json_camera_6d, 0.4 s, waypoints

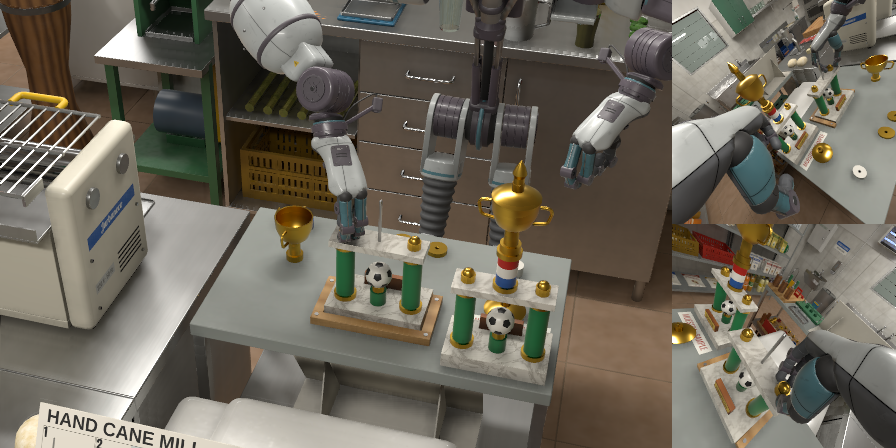R 20 2 1842, -3 81 59, 20 58 -79, 20, tips 18 38 152, 34 78 154, 9 79 154. L 457 -78 1805, 0 81 59, 72 -41 56, 29, tips 24 -24 133, 24 -92 135, 9 -54 93. Base. Camera 1273, 0 -81 -58
{"right": {"position": [0.020, 0.002, 1.842], "rotation": [0.979, -0.098, 0.181, 0.204, 0.577, -0.790], "gripper": 0.020, "thumb": [0.018, 0.038, 0.152], "index": [0.034, 0.078, 0.154], "middle": [0.009, 0.079, 0.154]}, "left": {"position": [0.457, -0.078, 1.805], "rotation": [-0.690, -0.426, 0.585, 0.724, -0.406, 0.557], "gripper": 0.029, "thumb": [0.024, -0.024, 0.133], "index": [0.024, -0.092, 0.135], "middle": [0.009, -0.054, 0.093]}, "base": [0.000, 0.000, 0.000]}

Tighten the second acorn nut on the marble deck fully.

{"right": {"position": [0.018, 0.003, 1.840], "rotation": [0.834, -0.312, 0.455, 0.551, 0.492, -0.674], "gripper": 0.020, "thumb": [0.018, 0.038, 0.152], "index": [0.034, 0.078, 0.154], "middle": [0.009, 0.078, 0.154]}, "left": {"position": [0.457, -0.078, 1.804], "rotation": [-0.690, -0.425, 0.586, 0.724, -0.406, 0.558], "gripper": 0.030, "thumb": [0.024, -0.023, 0.134], "index": [0.024, -0.092, 0.135], "middle": [0.009, -0.055, 0.092]}, "base": [0.000, 0.000, 0.000]}
